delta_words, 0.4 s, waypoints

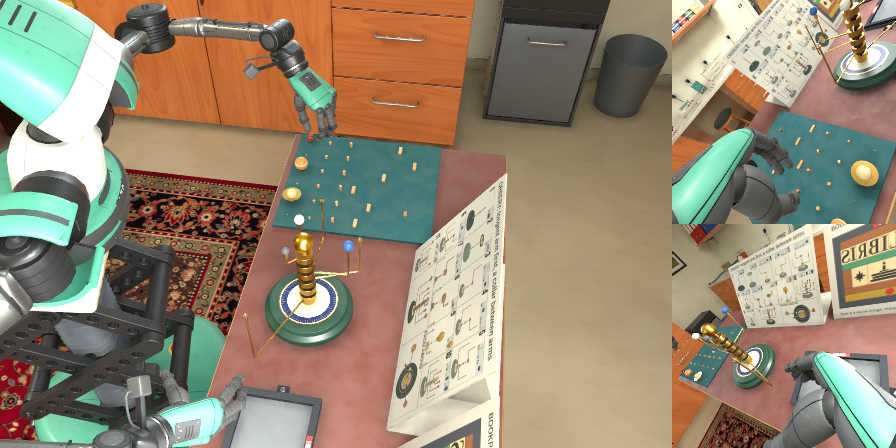R -233 946 519, -14 48 87, 96 27 1, 96, tips 15 -12 123, 21 106 124, 4 106 125, -13 107 122, -28 104 102. L -67 955 1140, 1 100 0, -76 1 65, 27, tips 15 -26 124, 24 -68 126, 6 -68 125, -10 -41 66, -21 -39 59. Base. Camera 1869, -2 74 67, 100 2 0

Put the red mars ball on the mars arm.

R right 0t500500500i500500500r500500500 L left 51 down 73 away 134 tipaway 0 close 1t500500500i500500500m500500500r500500499l499500500 B500500500
